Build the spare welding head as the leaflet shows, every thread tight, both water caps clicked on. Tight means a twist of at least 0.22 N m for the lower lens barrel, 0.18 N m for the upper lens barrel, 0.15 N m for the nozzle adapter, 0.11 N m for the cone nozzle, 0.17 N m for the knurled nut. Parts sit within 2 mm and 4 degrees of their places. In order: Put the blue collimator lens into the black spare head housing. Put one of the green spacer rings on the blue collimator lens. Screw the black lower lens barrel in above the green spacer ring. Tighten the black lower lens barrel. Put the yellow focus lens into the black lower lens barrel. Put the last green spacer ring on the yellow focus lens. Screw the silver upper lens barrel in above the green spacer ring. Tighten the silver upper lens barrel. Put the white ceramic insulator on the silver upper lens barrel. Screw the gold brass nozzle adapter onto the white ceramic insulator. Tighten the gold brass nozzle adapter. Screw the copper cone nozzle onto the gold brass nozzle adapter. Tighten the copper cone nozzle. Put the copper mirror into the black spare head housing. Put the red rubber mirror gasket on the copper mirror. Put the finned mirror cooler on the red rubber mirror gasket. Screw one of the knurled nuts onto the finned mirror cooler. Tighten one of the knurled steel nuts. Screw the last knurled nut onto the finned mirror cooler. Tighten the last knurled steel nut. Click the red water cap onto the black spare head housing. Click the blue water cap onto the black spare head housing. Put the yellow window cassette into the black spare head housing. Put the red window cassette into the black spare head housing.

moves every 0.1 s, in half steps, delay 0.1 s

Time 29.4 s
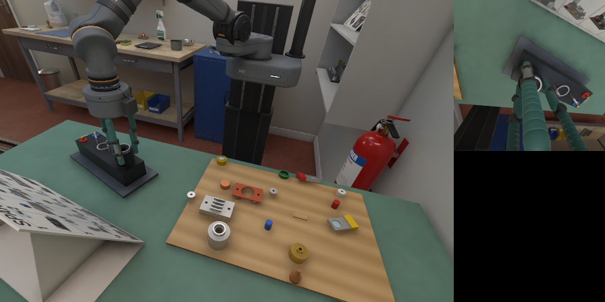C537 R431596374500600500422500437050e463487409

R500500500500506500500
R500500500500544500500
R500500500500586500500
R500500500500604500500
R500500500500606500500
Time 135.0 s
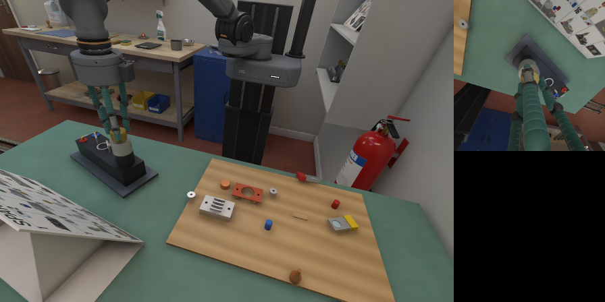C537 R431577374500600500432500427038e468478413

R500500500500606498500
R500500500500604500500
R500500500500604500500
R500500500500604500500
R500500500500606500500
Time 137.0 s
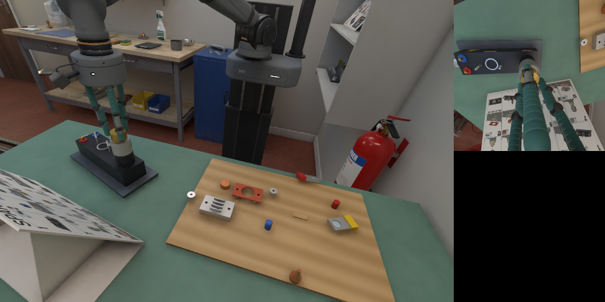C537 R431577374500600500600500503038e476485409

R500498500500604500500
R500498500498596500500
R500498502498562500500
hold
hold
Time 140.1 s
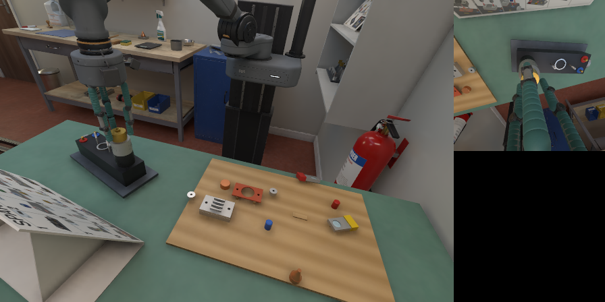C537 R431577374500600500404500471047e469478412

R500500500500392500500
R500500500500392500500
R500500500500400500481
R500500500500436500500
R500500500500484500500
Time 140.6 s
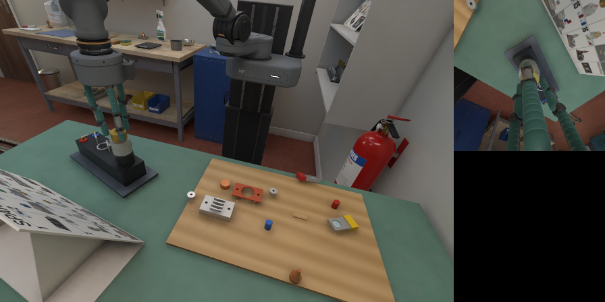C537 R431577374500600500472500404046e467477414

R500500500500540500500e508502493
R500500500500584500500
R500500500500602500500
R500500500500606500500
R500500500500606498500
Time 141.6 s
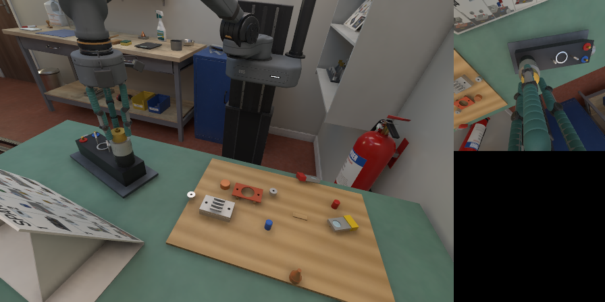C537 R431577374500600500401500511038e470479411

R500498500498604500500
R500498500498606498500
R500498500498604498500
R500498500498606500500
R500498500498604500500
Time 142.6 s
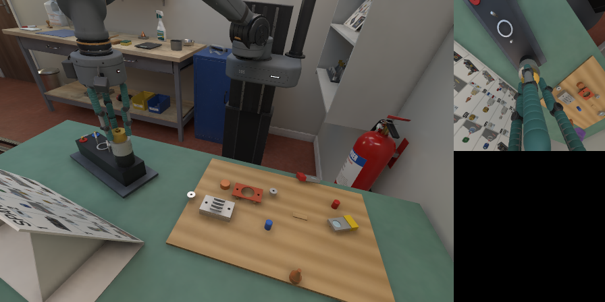C537 R431577374500600501548500588038e474482409

R500498500498606500500
R500498500498604500500
R500498500498604500500
R500498500500608502500
R500498500500612500500
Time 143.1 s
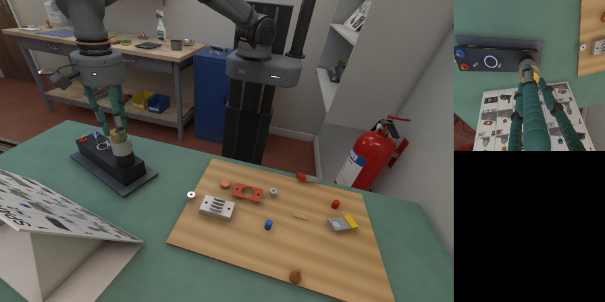C537 R431577374500600500599500512039e475486409

R500498500500604500500
R500500502500570500500
R500500500500530500500
hold
hold
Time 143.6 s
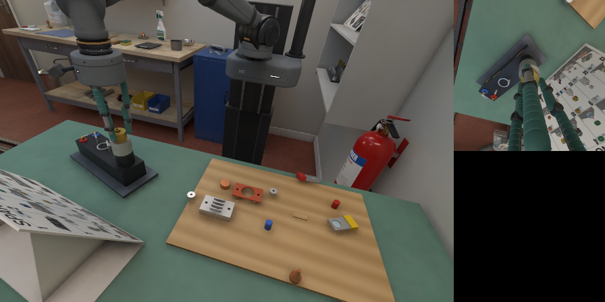C537 R431577374500600500584500446039e477488408

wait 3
R500502500
hold
hold
R500502500500514500500
R500502500500528500500
R500502500500522500500
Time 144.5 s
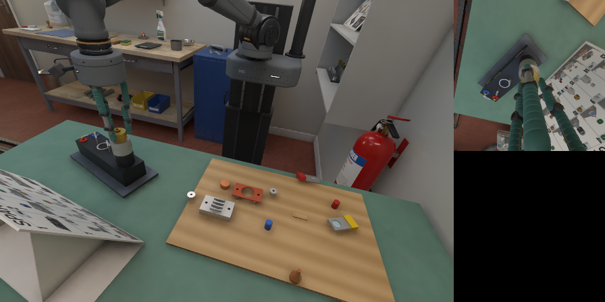C537 R431577374500600500581500442038e477488408

hold
hold
R500502500500508500513
hold
hold
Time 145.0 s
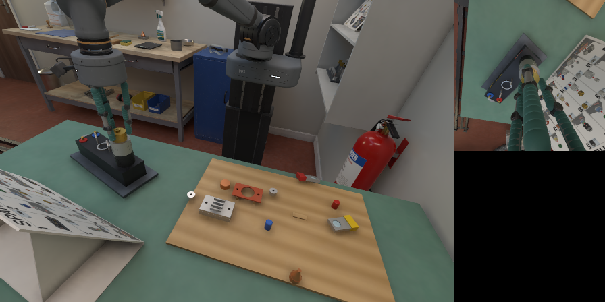C537 R431577374500600500576500435039e477488409

hold
hold
hold
R500480500
R500460498500498500510
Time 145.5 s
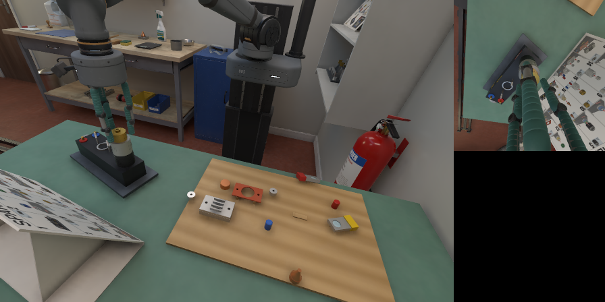C537 R432577374500600500575500434051e477488408

R509448494500494500500
R525450487500488500500
R551460474498474500500
R574474459496460501500
R588488451494452501500
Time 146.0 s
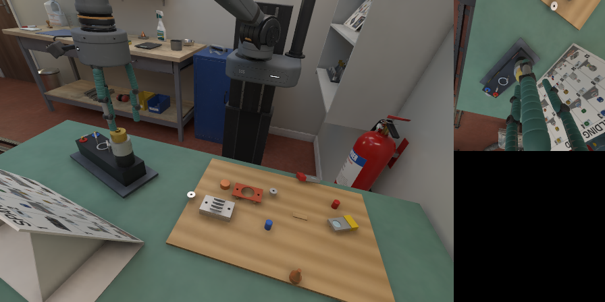C537 R439565370500600498584499446061e482481409

R592496450494448501500
R593504448494448501500
R591508448493448503500
R591512446493448503500
R593514446493448503500
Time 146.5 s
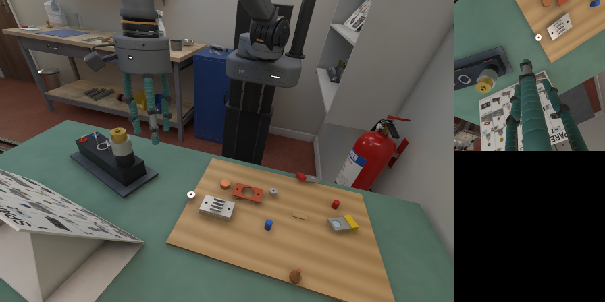C537 R464565356500600492600499491061e499475405

R593518448493450505500
R591520448492450507500
R591520448492450507500
R589522447493450505500
R589524447492448507500
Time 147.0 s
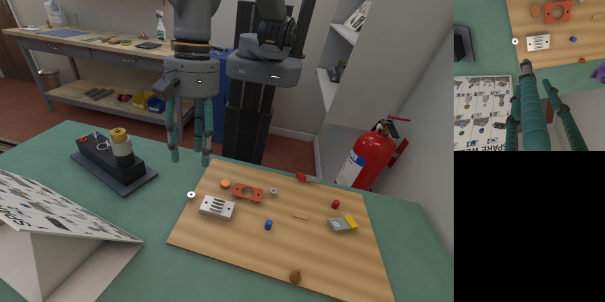C537 R489570342501599486592505538061e514475401

R589526447492450509500
R589526447492450509500e552520478
R589528449492450509500e550524478
R585532448490450508500e544524477
R585534447490450510500e545526473
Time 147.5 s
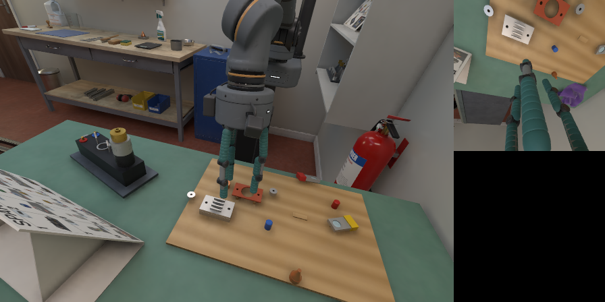C537 R513578328501598480563515576061e527479394

R585536447492450510500e545530473
R585538447492450510500e543536472
R581542446489450512500e543542472
R579546447489452512500
R572552450491452512500
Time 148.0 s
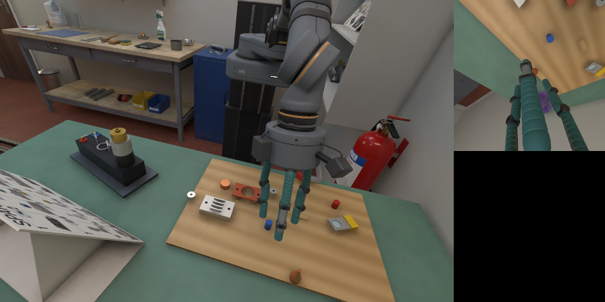C537 R536589314502596474520525595061e539489386

R559554453491458512500
R539548463494472509500
R517536477495486503500
R504518489
hold
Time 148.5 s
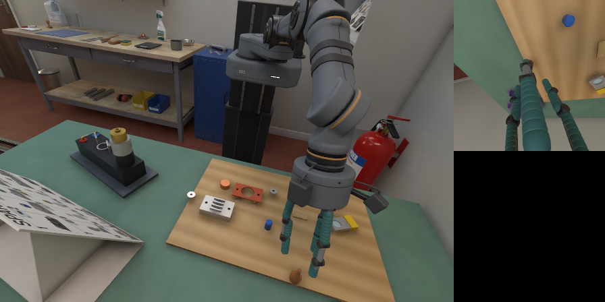C537 R548601305502595470491530595061e546503380

R498500500
hold
R498502498500500500479
R495512493498502500500
R492524488
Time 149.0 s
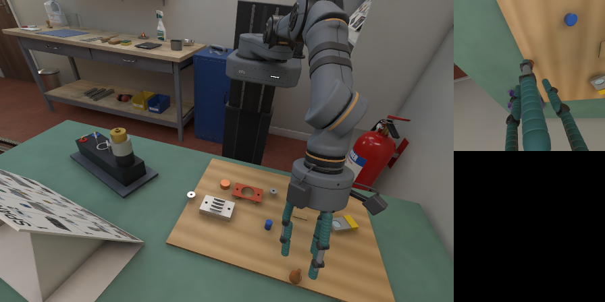C537 R548601304503595469491531595058e546503380

R495534487
R499540485
R503542486
R501540488
R502532490
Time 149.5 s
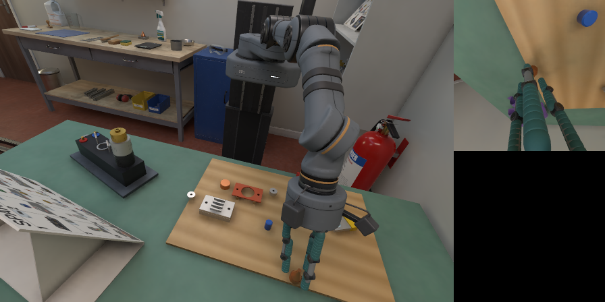C537 R547611301503595469492531595040e544513377

R500522492
R501510494
hold
hold
R500500500500500500485
hold
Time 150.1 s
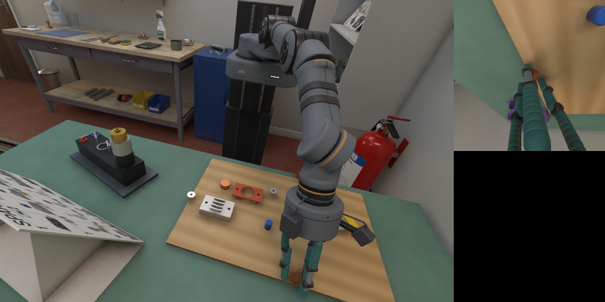C537 R547615300503595469492531595040e544520376

hold
hold
hold
hold
R501486506
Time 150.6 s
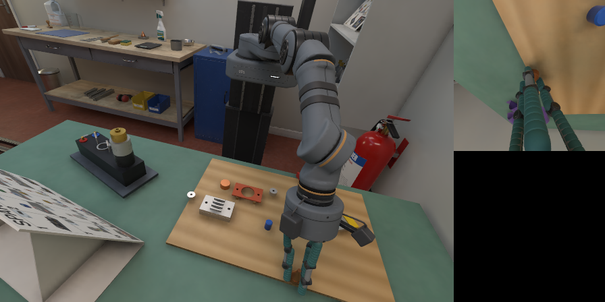C537 R547615300503595469492531595028e544520376

R501476516
R500478539
R501490562
R503502574
R503512570
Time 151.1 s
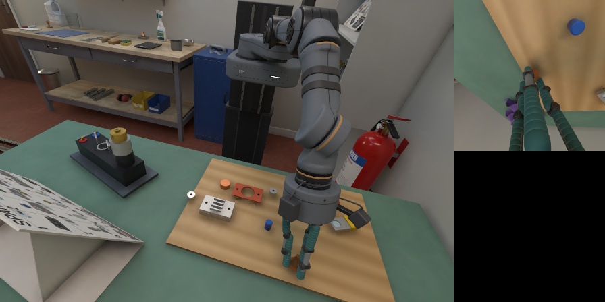C537 R547612307503595468492532594028e546508379

R502520547
R501522523502500500512
R500514508
hold
hold
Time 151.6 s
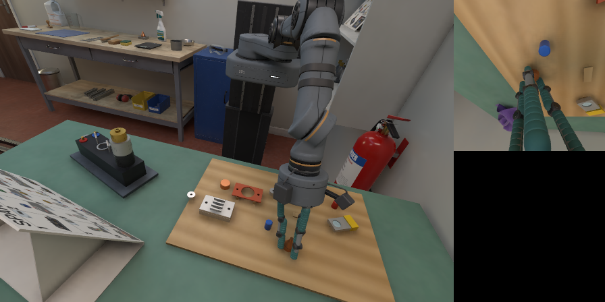C537 R547616318503595468492532594032e548503382

hold
R500502500
hold
hold
R499484504
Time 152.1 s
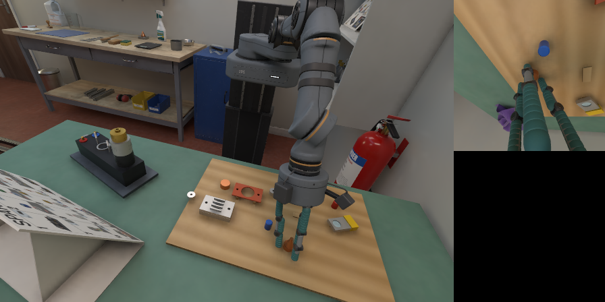C537 R548615318503595469492532595040e548503382

R499466512
R499448516
R500444518504500501517
R502458509520502500500
R502478498536504502500
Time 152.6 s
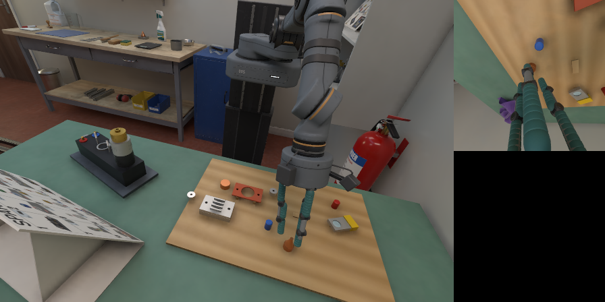C537 R548604322503596471492529595042e548494386

R496496489540504502500
R498504489535504501500
R501506496524504501500
R502502500512502501500
hold
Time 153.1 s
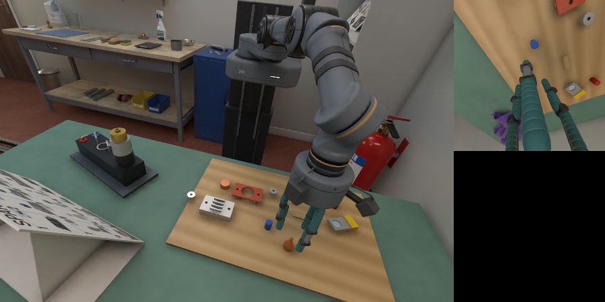C537 R547603320500600500495500600057e545509377

hold
hold
R498518498500500500482
R497536497
R498548498
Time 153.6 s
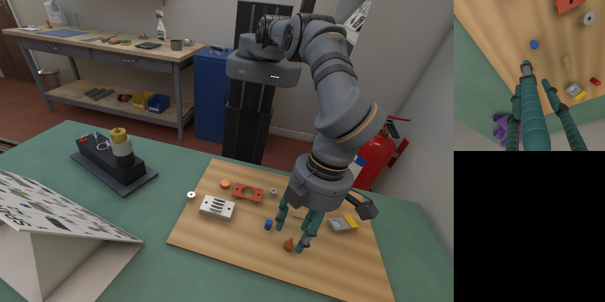C537 R547606320500600500495500600055e544513376

R500548498
R500542498
R498530498
R498516498
hold
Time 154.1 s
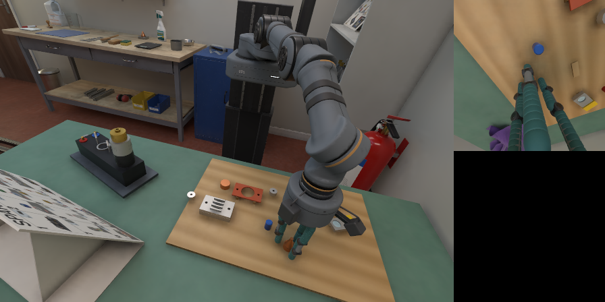C537 R547616320500600500495500600039e543523375

R502500500
R502500500500500500477
R500500500
hold
hold
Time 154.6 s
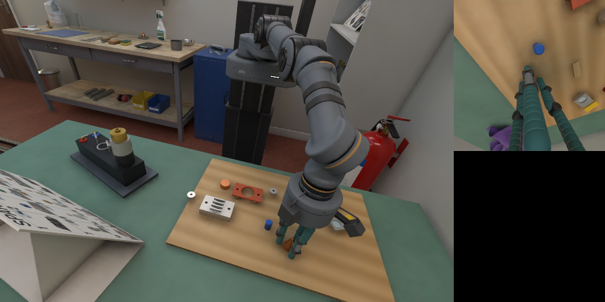C537 R547617320500600500495500600029e543524375

hold
hold
hold
hold
R500500500500500500504
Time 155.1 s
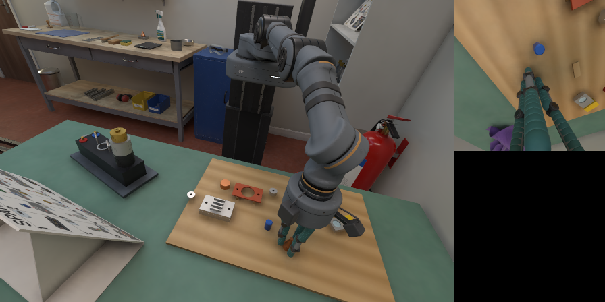C537 R547617320500600500495500600023e543524375

hold
hold
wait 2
R500480500
R495458503500496500500
R477438511500478500500
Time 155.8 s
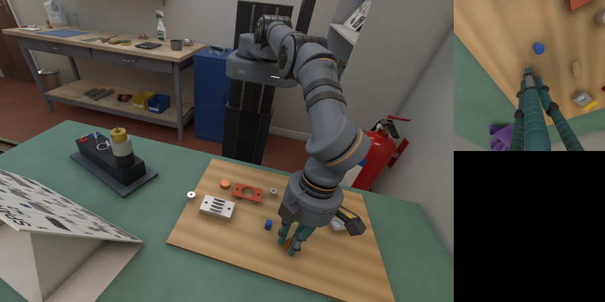C537 R547614319500600500495500600023e543522375

R456430523500460500500
R436430533500446500500
R424436539502436500500
R417444542502434500500
R414448541502434500500
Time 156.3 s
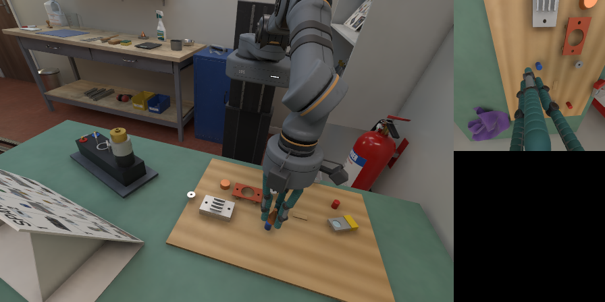C537 R532596327500600499451501587023e536497379

R413452543502434500500
R411452544504434501500
R409456544504434501500
R409458544502432500500
R409462544502434500500
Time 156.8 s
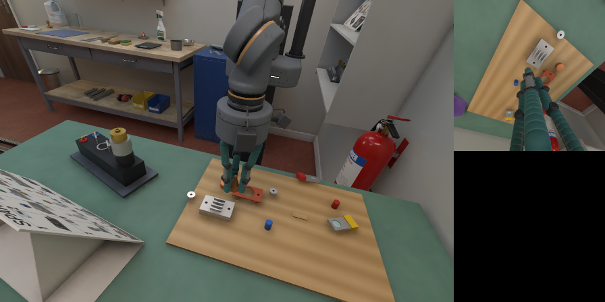C537 R508584338500600499410501543023e521481388

R407462544502434500500
R409464542502434500500
R407466544502434500500
R406466546500434500500
R408468546500434500500
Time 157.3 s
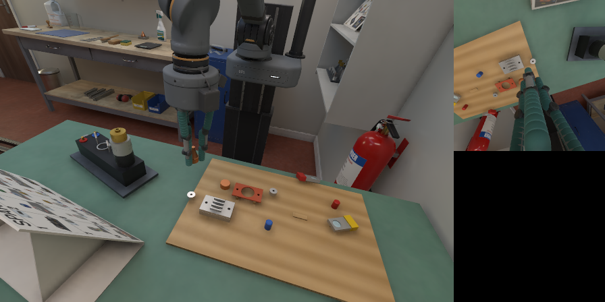C537 R483574349500600500402500482023e505473397

R406470546500434502500
R407472544502434502500
R407476544502434500500
R405478545502432500500
R405480545500432500500
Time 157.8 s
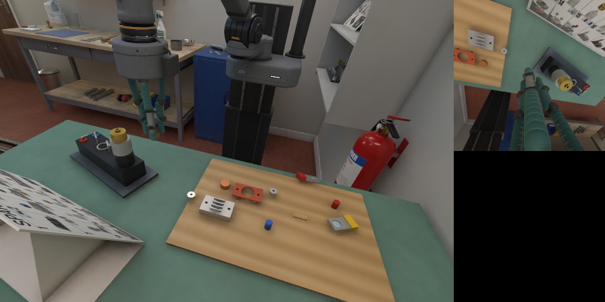C537 R458566361500600500430500428023e488470407

R404484547500434500500
R409494544500438500500
R418506540500444500500
R441516526500462502500
R466522515500482502500
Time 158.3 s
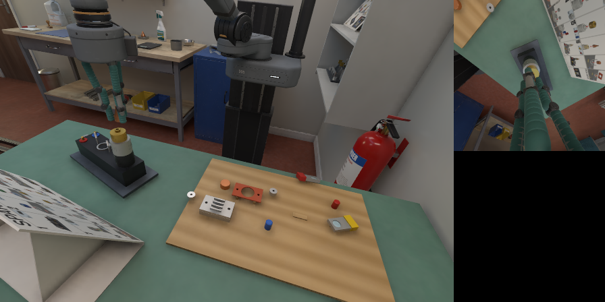C537 R434564373501600501480501402023e472473415

R489516506500494502500
hold
hold
R500510500
R498520500
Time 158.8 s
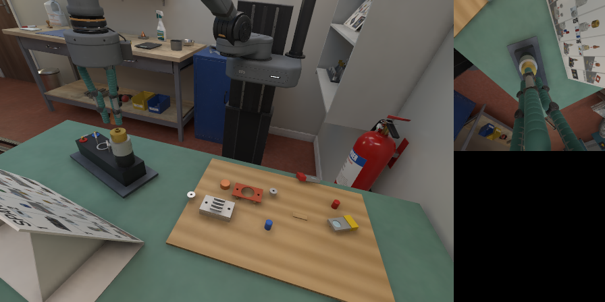C537 R431567374500600500484500401023e469474416

R500522498
R500518498500502500500
R500512500500516500500
R500506500500530500500
R500504500500538500500
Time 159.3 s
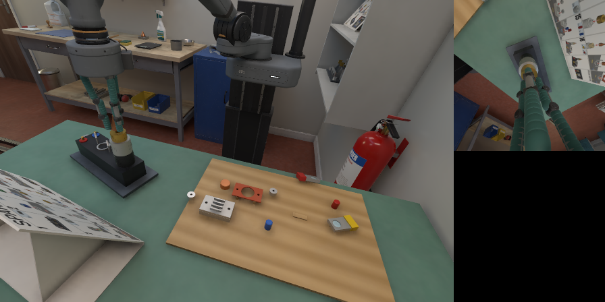C537 R431572374500600500476500403023e468476414

R500502500500540500500
R500502500500538500500
R500502500500538500500
R500504500500538500500
R500504500500538500500
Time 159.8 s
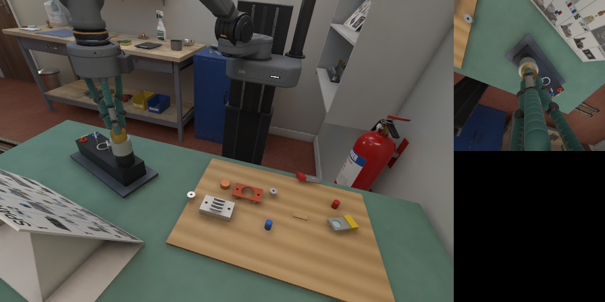C537 R431573374500600500443500418023e468476414

R500502500500538500500
R500502500500536500500
R500502500500522500500
hold
hold
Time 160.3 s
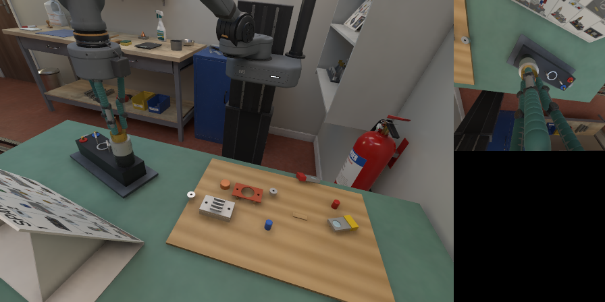C537 R431573374500600500423500437023e469477413

R500502500500546500500
R500502500500592500500
R500502500500610500500
R500502500500612500500
R500502500500612500500
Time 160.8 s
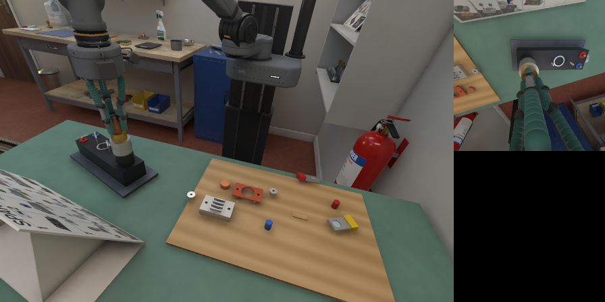C537 R431573374500600500400500497023e470477412

R500502500500610500500
R500502500500610500500
R500500500500612500500
R500500500500610500500
R500500500500612500500
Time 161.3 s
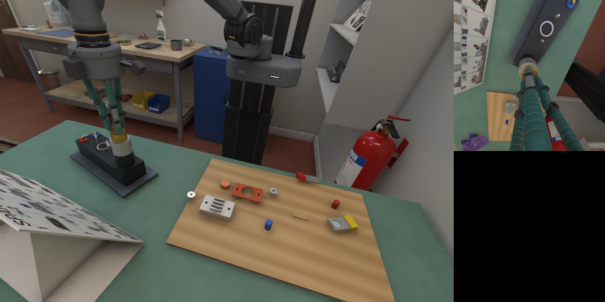C537 R431573374500600500446500584023e472478411

R498500500500612500500
R498500500500612500500
R498500500500610500500
R498500500500610502500
R498500500500610502500
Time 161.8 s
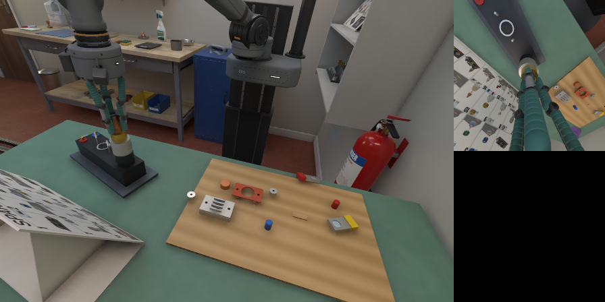C537 R431573374500600500546500589023e474481410

R498500500500612500500
R498500500500612500500
R498500500500612502500
R498500500500610502500e511516496
R498500500500610500500
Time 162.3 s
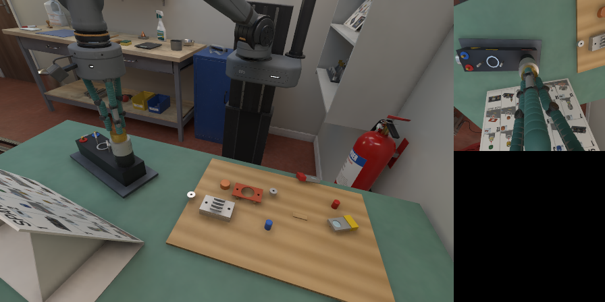C537 R432573374500600500600500505023e476483409

R498500500500610500500
R498500500500606500510
R498500500500568500509
R498500500500516502500
R500502500500460500500
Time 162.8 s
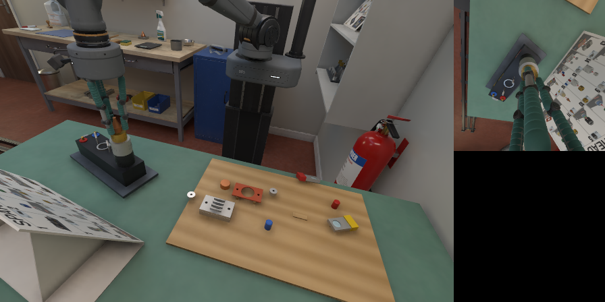C537 R431573374500600500573500431031e477487409

R502500500500416500500
R502500500500398500500
R502500498500396500500
R500500500500396500500
R500500500500394500500
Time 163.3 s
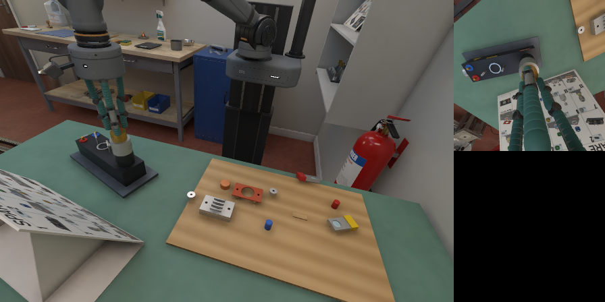C537 R431573374500600500600500504032e476484409

R498500500500396500500
R500500500500396500500
R500500500500394500500
R500500500500396500500
R500500500500396500500
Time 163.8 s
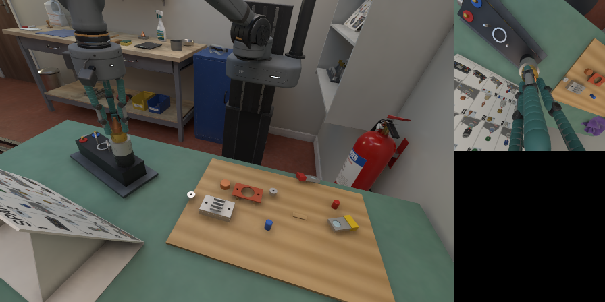C537 R431573374499600500552500585032e474481410

R500500500500394500500
R500500500500396500500
R500500500500396500500
R502500500500396498500
R500500500500396498500
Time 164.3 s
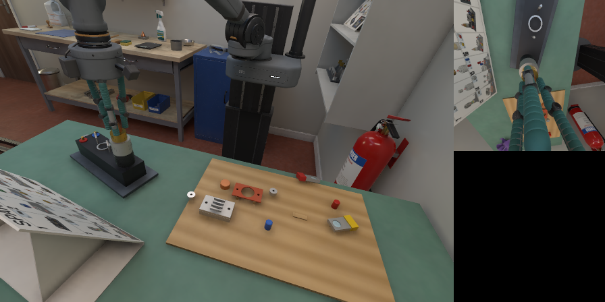C537 R431574374499600500457500590032e473479411

R500500500500396500500
R500500500500396500500
R500498500500396500500
R500500502500394500500
R500500500500394500500
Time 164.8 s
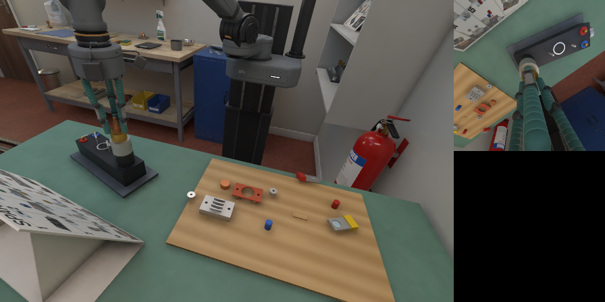C537 R431573374500600500401500515032e470477412

R500500500500394500500
R500500500500394500500
R500500500500396500500
R500500500500398500500
R500500500500404500484e498502500
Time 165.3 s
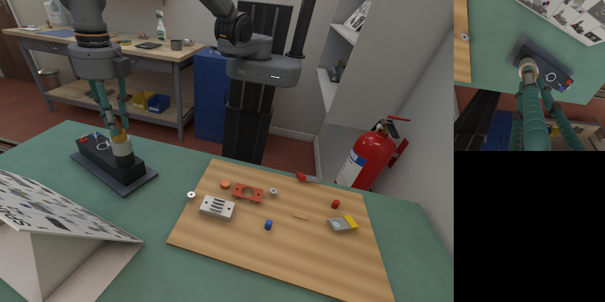C537 R431573374500600500433500426032e468476414

R500500500500438500500
R500500498500484500500
R500500500500540500500
R498500500500584500500
R498500500500602500500
